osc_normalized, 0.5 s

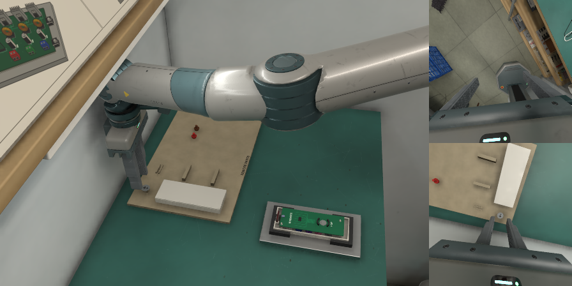R 495 -823 56, -1 0 -100, 85 53 -1, 34. L 413 155 324, 0 0 -100, 0 -100 0, 128. Base. Camera 921 -188 785, -55 -52 -65, -65 76 -5

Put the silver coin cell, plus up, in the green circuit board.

[0.000, -0.001, -0.027, 0.000, 0.000, 0.000, 0.47, 0.001, 0.002, -0.001, 0.000, 0.000, 0.000, -1.00, 0.000, 0.000, 0.000]
